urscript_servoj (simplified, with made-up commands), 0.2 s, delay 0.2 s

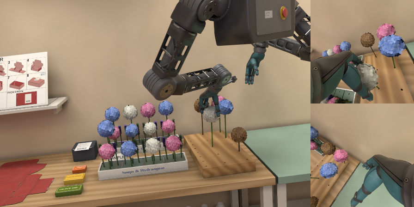R joints -37 20 39 136 49 -96 31, 250 -395 340, -25 49 -83, 77 -43 -48, 96, tips 15 -12 123, 21 106 124, 4 106 125, -13 107 122. L joints 34 14 -95 108 -4 -88 86, 298 -89 220, 0 0 -100, -98 19 0, 94, tips 15 8 124, 24 -102 125, 6 -101 125, -10 -40 66. Torso joints 763. Base. Camera -635 1067 617, 74 -64 -21, -67 -74 -11
right: servoj([-0.6484, 0.3549, 0.6841, 2.3716, 0.8622, -1.6719, 0.5416])
right: rq_move(0)
right: set_thumb([0.015, -0.012, 0.123])
right: set_index([0.021, 0.106, 0.124])
right: set_middle([0.004, 0.106, 0.125])
right: set_ring([-0.013, 0.107, 0.122])
left: servoj([0.6014, 0.2407, -1.6618, 1.8775, -0.0671, -1.5310, 1.5030])
left: rq_move(5)
left: set_thumb([0.015, 0.008, 0.124])
left: set_index([0.024, -0.102, 0.125])
left: set_middle([0.006, -0.101, 0.125])
left: set_ring([-0.010, -0.040, 0.066])
set_torso([0.763])
set_base([0.000, 0.000, 0.0000])

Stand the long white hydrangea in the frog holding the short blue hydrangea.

left: servoj([0.5947, 0.2391, -1.6665, 1.8528, -0.0702, -1.5073, 1.5110])
left: rq_move(6)
left: set_index([0.023, -0.101, 0.125])
set_base([0.000, 0.000, -0.0001])
